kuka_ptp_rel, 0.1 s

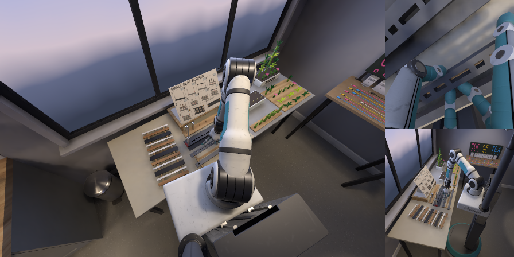R joints 31 58 115 -2 7 141, 414 -211 57, 0 0 -100, -99 -17 0, 26, tips 0 -22 146, 97 -32 142, 12 17 146, -11 17 146, -95 -31 143. Torso joints 861. Base. Camera 7 156 1015, 50 -22 -83, -41 -91 0

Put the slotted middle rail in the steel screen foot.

PTP_REL {A1 0.25, A2 -0.07, A3 -0.01, A4 3.52, A5 0.22, A6 -4.25}
GRIP(11.0)
